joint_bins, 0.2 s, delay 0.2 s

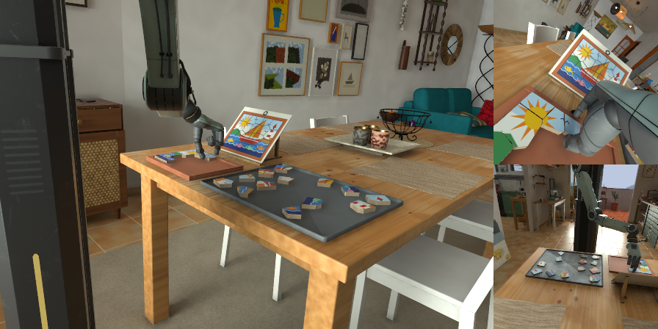R joints -75 23 65 -38 -66 66, 342 586 37, 11 4 -99, 94 32 12, 25, tips 19 25 149, 19 87 151, 8 52 86, -13 48 76. Torso joints 698. Base. Camera -23 -691 371, 36 89 -27, 93 -36 5

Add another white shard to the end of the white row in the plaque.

132 118 151 130 111 125 79 128 128 128 128 128 128 128 128 129 128 128 129 128 128 128 128
